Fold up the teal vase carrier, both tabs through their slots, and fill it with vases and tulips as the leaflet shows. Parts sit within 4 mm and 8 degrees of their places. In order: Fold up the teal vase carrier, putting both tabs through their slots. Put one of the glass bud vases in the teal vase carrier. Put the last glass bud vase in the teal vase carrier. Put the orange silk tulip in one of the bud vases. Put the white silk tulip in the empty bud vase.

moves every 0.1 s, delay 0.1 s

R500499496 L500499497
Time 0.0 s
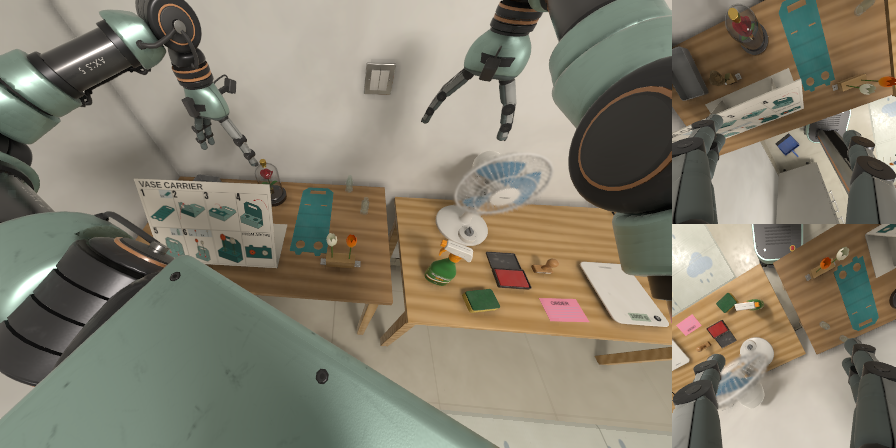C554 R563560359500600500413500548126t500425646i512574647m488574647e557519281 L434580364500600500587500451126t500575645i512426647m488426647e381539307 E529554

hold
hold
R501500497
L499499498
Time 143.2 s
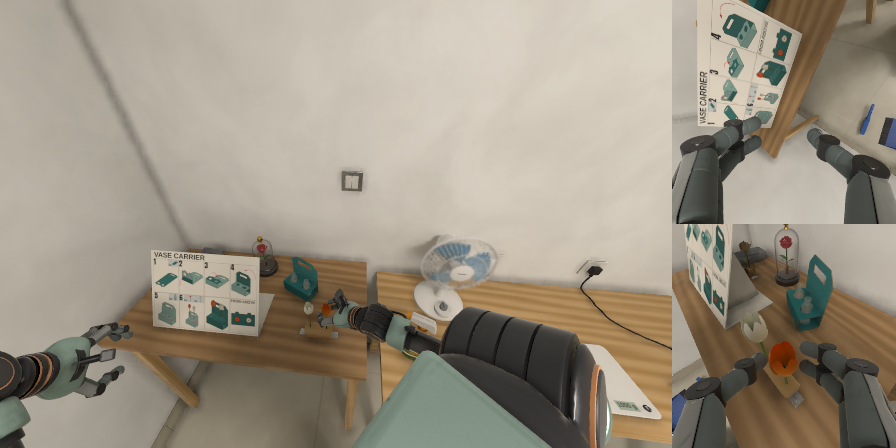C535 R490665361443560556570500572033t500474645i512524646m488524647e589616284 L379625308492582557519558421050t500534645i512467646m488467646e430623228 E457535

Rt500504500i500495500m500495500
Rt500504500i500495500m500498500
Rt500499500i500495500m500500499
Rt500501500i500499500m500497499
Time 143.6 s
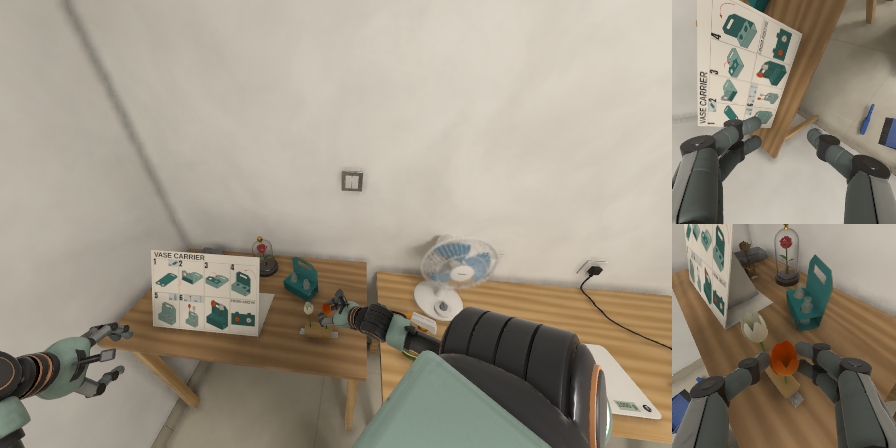C535 R490665361443560556570500572026t500477645i512519647m488520647e589616284 L379625308492581557519558421050t500534645i512467646m488467646e430623228 E457535

Rt500504499i500498499m500495499
Rt500506498m500495499
hold
Rt500505499i500498499
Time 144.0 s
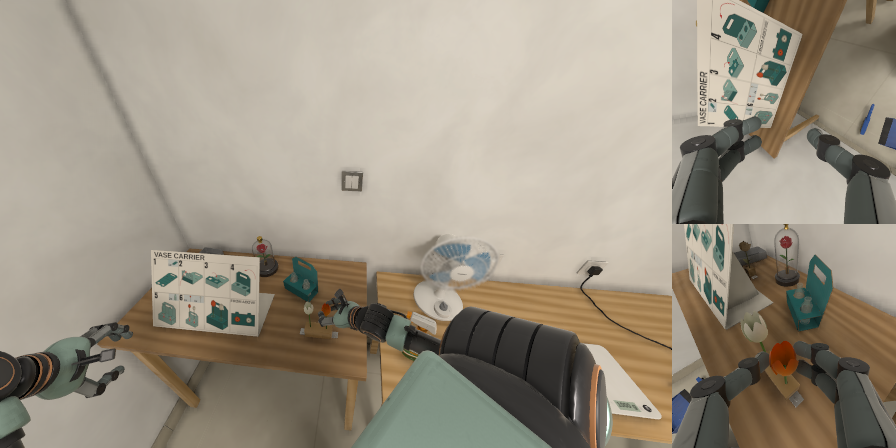C535 R490665361443560556570500572024t500477645i512518646m488519647e589616284 L379625308492582557519558421050t500534645i512467646m488467646e430623228 E457535

hold
Rt500504499
hold
hold
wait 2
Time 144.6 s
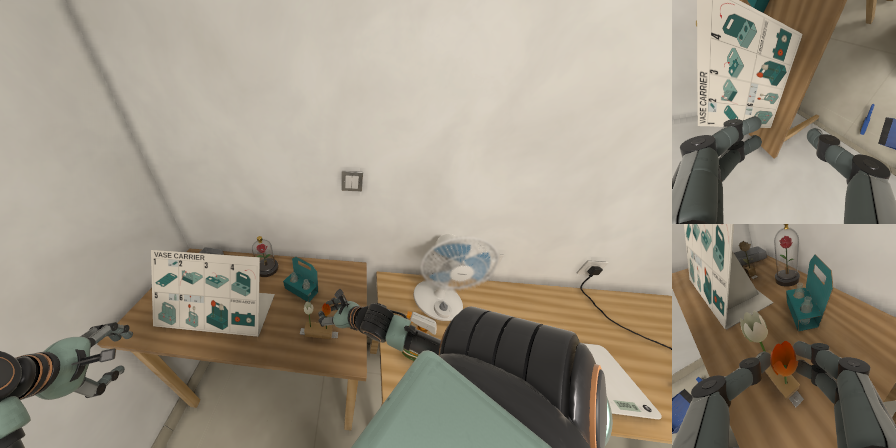C535 R490665361443560556570500572023t500478645i512518646m488519647e589616284 L380625308492582557519558421050t500534645i512467646m488467646e430623228 E457535

R499499498
hold
R500498499
hold
R500489499t500502499
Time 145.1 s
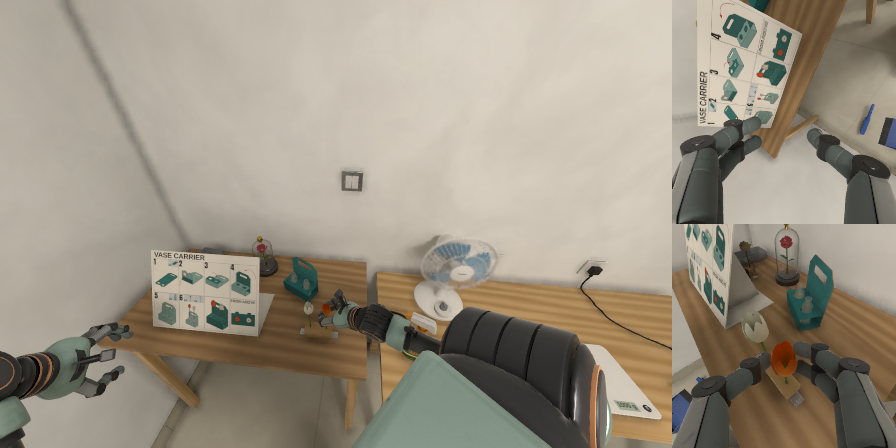C535 R490665361443560556570500572022t500479645i512518646m488518646e588617284 L380625308492581557519558421050t500534645i512467646m488467646e430623228 E457535

R500472499i500499500m500497499
R500458500500502500500t500501500
R498453503500505500500m500498499
R491460514500509500500i500500501m500498500
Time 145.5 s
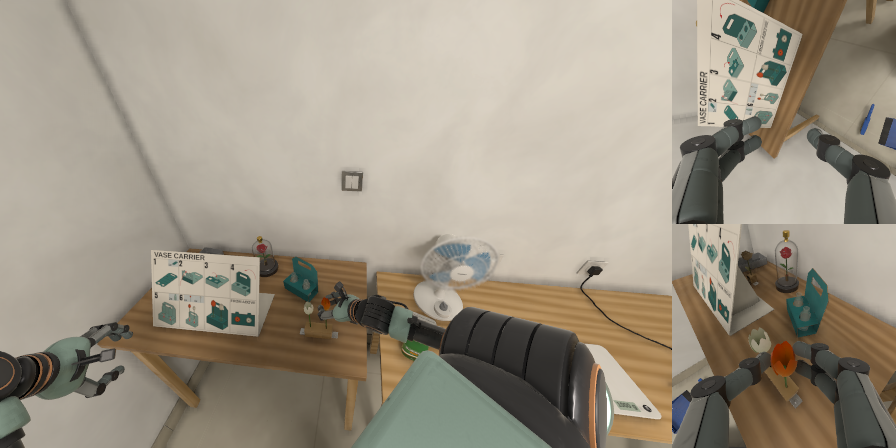C535 R490652362444560557571500570023t500478645i512517646m488518646e594607296 L379625308492581557519558421050t500534645i512467646m488467646e430623228 E457535

R481474530500512500500i500499500m500499500
R473485539500513500500
R468491543499513500500m500498500
R469494542500511500500
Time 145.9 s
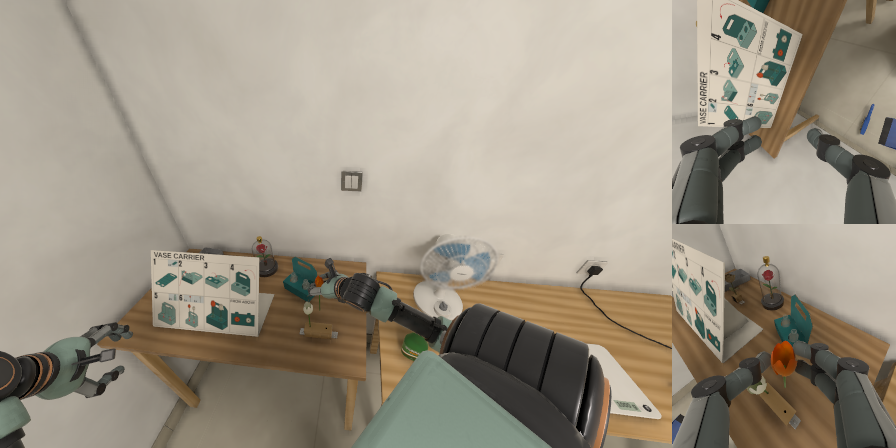C535 R481642376455561565583501556023t500478645i512517646m488518647e569625296 L379625308492582557519558421050t500534645i512467646m488467646e430623228 E457535

R469494543500510500500
R469492543500511500500
R470491541501512500500
R469490540501512500500i500500499
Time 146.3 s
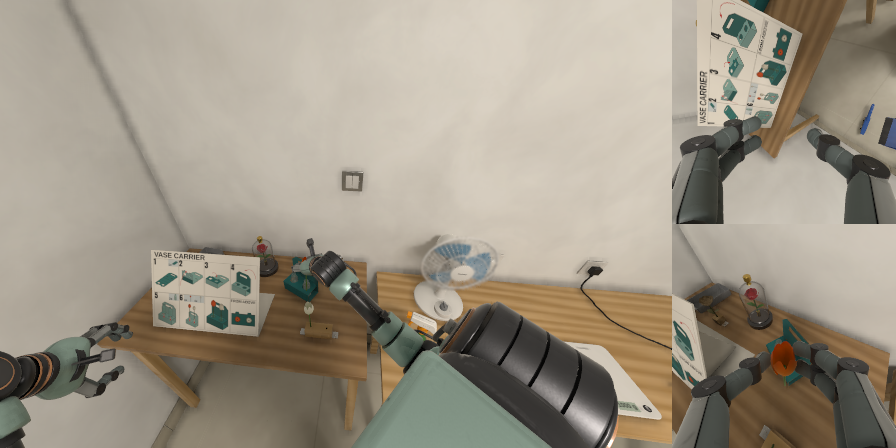C535 R468639395466561571591501542023t500478645i512517646m488518647e538629302 L380625308492582557519558421050t500534645i512467646m488467646e430623227 E457535

R469490538501513499500i500500499
R471493535501515499500i500500501
R476499528502516500500i500499500m500498499
R483506520502513500500
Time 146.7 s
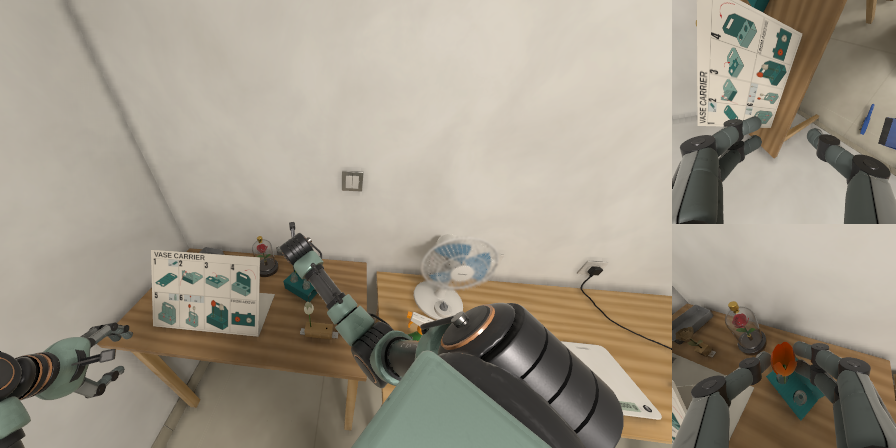C535 R455636412482561577597500523023t500478645i512518646m488518647e514621310 L380626308492582557519558421050t500534645i512467646m488467646e431623227 E457535

R493513509501508500500
R500514502501504500500
R502508500
hold
